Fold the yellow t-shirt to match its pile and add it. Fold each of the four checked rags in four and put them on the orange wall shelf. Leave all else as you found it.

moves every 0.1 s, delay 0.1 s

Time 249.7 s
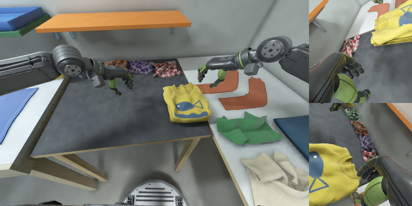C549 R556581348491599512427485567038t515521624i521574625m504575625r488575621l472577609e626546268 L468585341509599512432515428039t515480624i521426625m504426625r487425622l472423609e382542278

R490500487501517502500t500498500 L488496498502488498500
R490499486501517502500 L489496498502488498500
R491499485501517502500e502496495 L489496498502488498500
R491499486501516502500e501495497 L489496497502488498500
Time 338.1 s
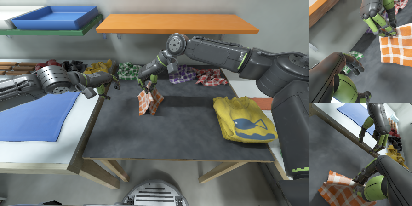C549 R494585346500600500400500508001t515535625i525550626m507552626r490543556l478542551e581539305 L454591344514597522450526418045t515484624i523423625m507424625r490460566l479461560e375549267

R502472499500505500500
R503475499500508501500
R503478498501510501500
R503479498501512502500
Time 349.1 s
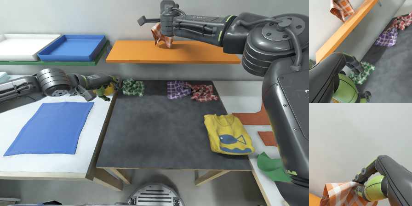C549 R511539415502570571502429570000t513536625i525550626m507553626r490543556l478542551e561522304 L454594341513597522450526418045t515484624i523423625m507424625r490460566l479461560e375549265

R499489482483500501500 L501506491
R499491482483499501500 L501506491
R500493481484499500500e496488495 L501507491
R501495480484500500500 L501507491
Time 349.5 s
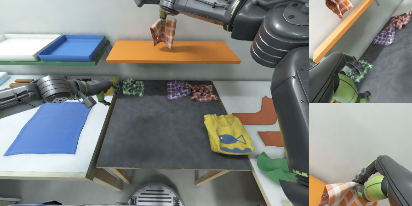C549 R511537407501585553502447585000t513536625i525549625m507553626r490543556l478542551e561516301 L454597338514597522450526418045t515484624i523423625m507424625r490460566l479461560e374550263

R500497479483500501500 L501506491
R500499479483500501500 L501507490
R500498478484499500500 L501507490
R501498476484499500500 L501507490500499500500
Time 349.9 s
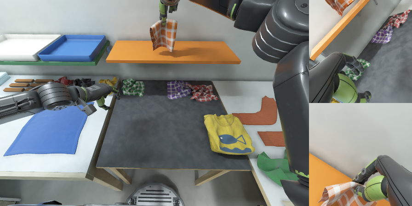C549 R511537399501594533502467594000t513536625i525549625m507553626r490543556l478542551e559514300 L454600335514597522450526418045t515484624i523423625m507424625r490460566l479461560e373552261

R501499475483500501500 L501506490
R500501474483500501500 L501506490
R500501474484499500500 L501507490
R500501478487499500500 L501506491
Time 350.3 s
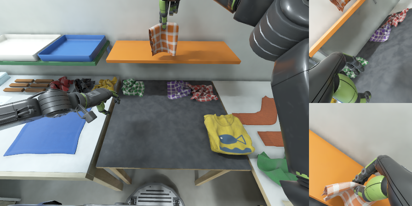C549 R510538388500600509502491600000t513536625i525549625m507553626r490543556l478542551e557513300 L454604331514597522451526417045t515484624i523423625m507424625r490460566l479461560e372553258

R501501484491500500500 L501503494
R502501491495500500500 L501501496
hold
R501499498
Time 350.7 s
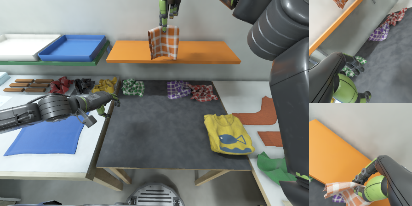C549 R510539383500600501502499600000t513536625i525549625m507553626r490543556l478542551e556513300 L454605329513597522450526417045t515484624i523423625m507424625r490460566l479461560e372553258

hold
hold
L501499499
hold
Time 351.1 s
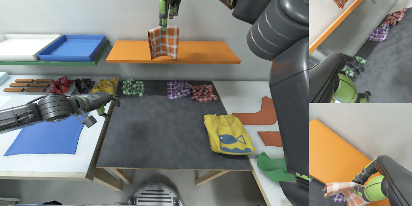C549 R510539383500600501502499600000t513536625i525549625m507553626r490543556l478542551e556513300 L454605329513597522450526417045t515484624i523423625m507424625r490460566l479461560e372553258

L502499499
hold
hold
hold
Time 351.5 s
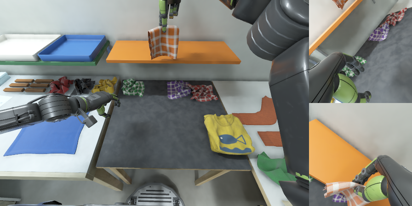C549 R510539383500600501502499600000t513536625i525549625m507553626r490543556l478542551e556513300 L454605329513597522450526417045t515484624i523423625m507424625r490460566l479461560e372553258

hold
B501500500
B509500500
B521500500
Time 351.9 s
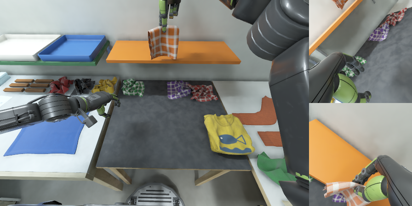C549 R510538384500600501502499600000t513536625i525549625m507553626r490543556l478542551e556513301 L454605330513596523450526417045t515484624i523423625m507424625r490460566l479461560e372553259

B531500499
B534500499
B531500499
B520500499
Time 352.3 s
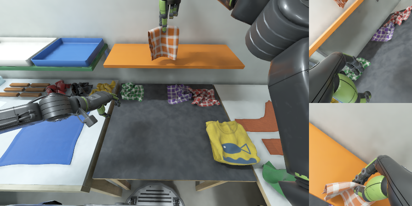C549 R510540384500600500502500600000t513536625i525549625m507553626r490543556l478542551e555513297 L454606329513597522450525417045t515484624i523423625m507424625r490460566l479461560e372553255

hold
hold
hold
hold
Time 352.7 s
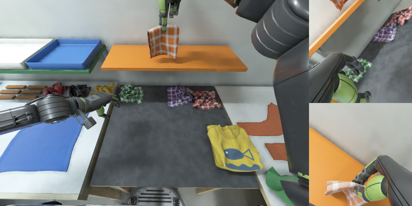C549 R510537383500600502502498600000t513536625i525549625m507553626r490543556l478542551e557512301 L454604329514596523450527417045t515484624i523423625m507424625r490460566l479461560e372553259

hold
hold
hold
hold
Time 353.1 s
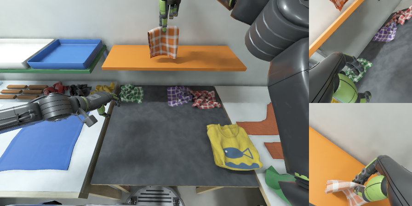C549 R510539384500600500502500600000t513536625i525549625m507553626r490543556l478542551e556513299 L454605329514597522450526417045t515484624i523423625m507424625r490460566l479461560e372553257

hold
hold
hold
R501501500 L501500501
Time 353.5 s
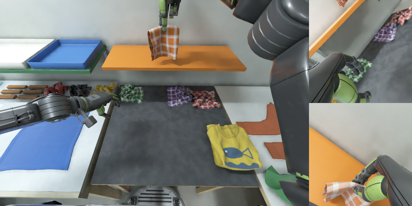C549 R510538383500600501502499600000t513536625i525549625m507553626r490543556l478542551e556513300 L454605330513597522450526417045t515484624i523423625m507424625r490460566l479461560e372553258

hold
hold
hold
hold
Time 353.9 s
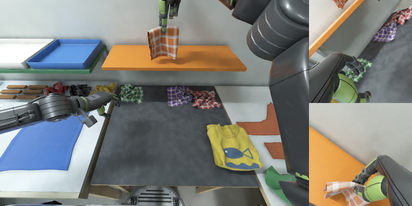C549 R510539383500600501502499600000t513536625i525549625m507553626r490543556l478542551e556513300 L454605329514597522450526417045t515484624i523423625m507424625r490460566l479461560e372553258

hold
hold
hold
hold
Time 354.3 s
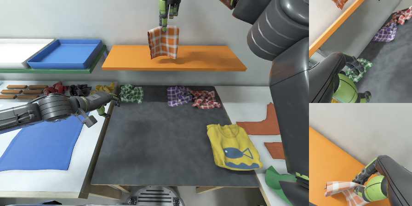C549 R510539383500600501502499600000t513536625i525549625m507553626r490543556l478542551e556513300 L454605330513597522450526417045t515484624i523423625m507424625r490460566l479461560e372553258

hold
hold
hold
hold
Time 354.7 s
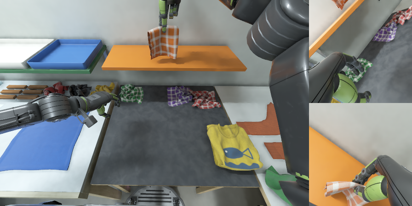C549 R510539383500600501502499600000t513536625i525549625m507553626r490543556l478542551e556513300 L454605330513597522450526417045t515484624i523423625m507424625r490460566l479461560e372553258

hold
hold
hold
hold
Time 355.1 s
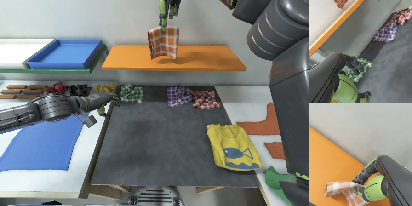C549 R510539383500600501502499600000t513536625i525549625m507553626r490543556l478542551e556513300 L454605330513597522450526417045t515484624i523423625m507424625r490460566l479461560e372553258

hold
hold
hold
hold
R501502499500503500500
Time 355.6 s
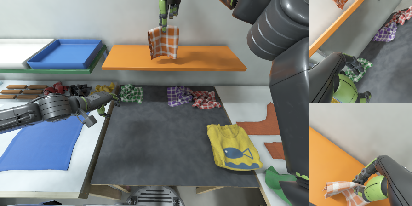C549 R510539383500600501502499600000t513536625i525549625m507553626r490543556l478542551e556513300 L454605330513597522450526417045t515484624i523423625m507424625r490460566l479461560e372553258

R501506498500506500500
R500511498500509500500
R501513499500511500500
R501513504499508500500
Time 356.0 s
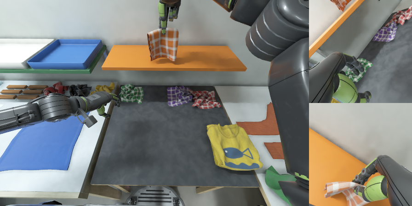C549 R510542384500600501512499599000t513536625i525549625m507553626r490543556l478542551e555514301 L454605330513597522450526417045t515484624i523423625m507424625r490460566l479461560e372553258

R501511509500504500500
R502511514500502500500
R502511517500502500500
R502513516
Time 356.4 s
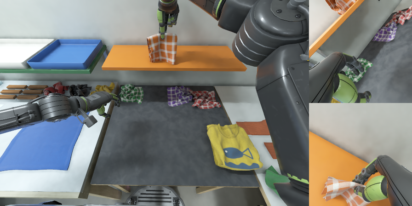C549 R510547389500600500518500598000t512536625i525549625m507553626r490543556l478542551e546519302 L454605330513597522450526417045t515484624i523423625m507424625r490460566l479461560e372553258

R501514514501501500500
R502515513502500500500
R502511507e474516498
R503505501
